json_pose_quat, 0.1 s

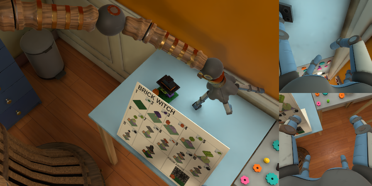R 645 -418 236, 49 9 -87, -36 -89 -29, 195, tips 0 -110 179, 109 0 179, 0 109 179, -109 0 179. L 967 52 71, 43 -9 -90, 21 98 0, 47, tips 0 34 163, 146 0 157, 0 -33 163, -146 0 158. Base. Camera 460 -470 1198, 10 50 -86, 97 -22 -2
{"right": {"position": [0.645, -0.418, 0.236], "rotation": [0.103, -0.943, 0.214, -0.234], "gripper": 0.195, "thumb": [0.000, -0.110, 0.179], "index": [0.109, 0.000, 0.179], "middle": [0.000, 0.109, 0.179], "ring": [-0.109, 0.000, 0.179]}, "left": {"position": [0.967, 0.052, 0.071], "rotation": [0.222, 0.101, 0.970, -0.022], "gripper": 0.047, "thumb": [0.000, 0.034, 0.163], "index": [0.146, 0.000, 0.157], "middle": [0.000, -0.033, 0.163], "ring": [-0.146, 0.000, 0.158]}, "base": [0.000, 0.000, 0.000]}

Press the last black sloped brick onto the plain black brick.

{"right": {"position": [0.645, -0.417, 0.236]}, "left": {"position": [0.970, 0.067, 0.071], "rotation": [0.225, 0.101, 0.969, -0.022], "index": [0.145, 0.000, 0.158], "middle": [0.000, -0.034, 0.162], "ring": [-0.146, 0.000, 0.157]}}
